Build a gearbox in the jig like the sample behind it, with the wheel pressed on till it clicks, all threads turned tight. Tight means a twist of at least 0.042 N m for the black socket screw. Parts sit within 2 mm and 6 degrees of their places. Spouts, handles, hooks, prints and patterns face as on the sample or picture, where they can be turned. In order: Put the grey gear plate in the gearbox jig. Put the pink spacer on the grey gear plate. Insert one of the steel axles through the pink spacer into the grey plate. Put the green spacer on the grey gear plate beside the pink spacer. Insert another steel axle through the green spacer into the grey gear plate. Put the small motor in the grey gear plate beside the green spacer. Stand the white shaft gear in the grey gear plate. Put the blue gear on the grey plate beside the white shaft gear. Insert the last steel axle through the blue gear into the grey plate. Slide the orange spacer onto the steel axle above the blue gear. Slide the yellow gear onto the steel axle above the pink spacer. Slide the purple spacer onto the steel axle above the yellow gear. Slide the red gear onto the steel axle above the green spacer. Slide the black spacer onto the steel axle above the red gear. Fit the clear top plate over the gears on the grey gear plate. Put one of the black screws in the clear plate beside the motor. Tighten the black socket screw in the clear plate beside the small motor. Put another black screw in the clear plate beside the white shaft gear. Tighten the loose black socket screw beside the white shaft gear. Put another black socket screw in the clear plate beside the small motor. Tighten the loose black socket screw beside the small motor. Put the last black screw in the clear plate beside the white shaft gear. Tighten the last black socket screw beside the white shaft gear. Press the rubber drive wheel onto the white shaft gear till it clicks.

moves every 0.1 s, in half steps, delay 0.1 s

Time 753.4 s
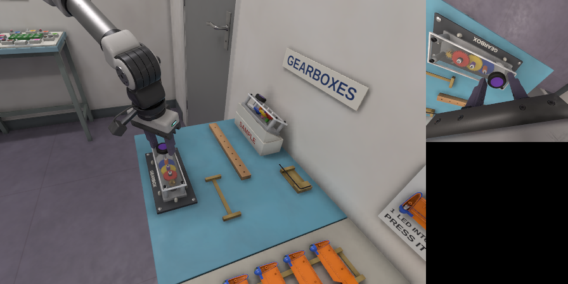C539 R476597362507598516410499545046e403502398

hold
R500488500
R500476500
R500454500
R500438500e477484498
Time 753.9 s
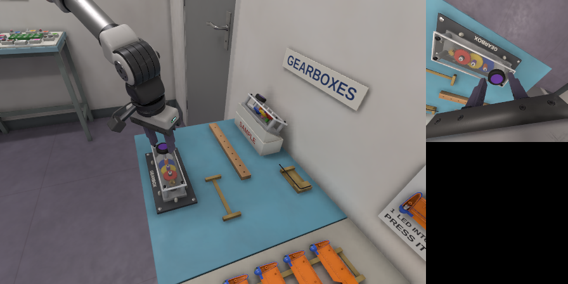C539 R476592362508598516411499545046e401499397

R500436500e473500502
R500446500e478502504
R500462500
R500476500
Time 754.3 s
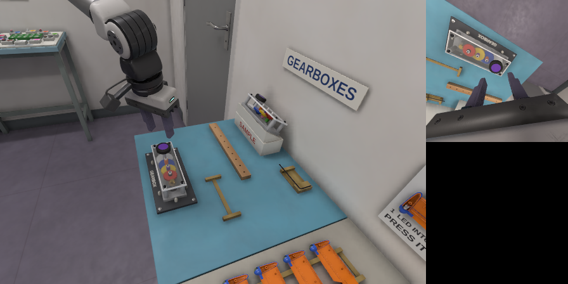C539 R476581362508598516410500545046e397498397

R500490500
hold
R500500500
hold
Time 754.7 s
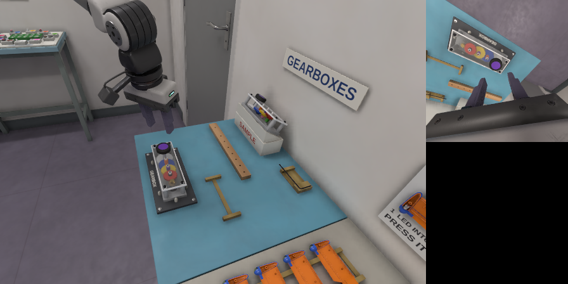C539 R476579362507598516411500545046e397498397

hold
hold
hold
hold
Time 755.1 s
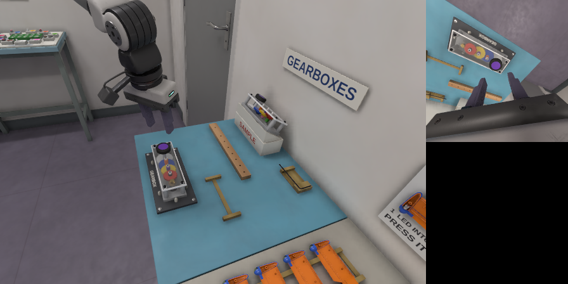C539 R476579362507598516411499545046e397498397

hold
hold
hold
hold
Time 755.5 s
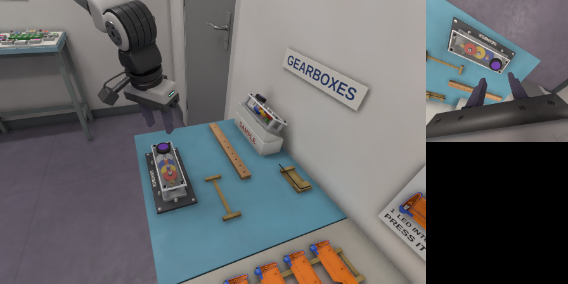C539 R476579362507598516411499545046e397498397

done
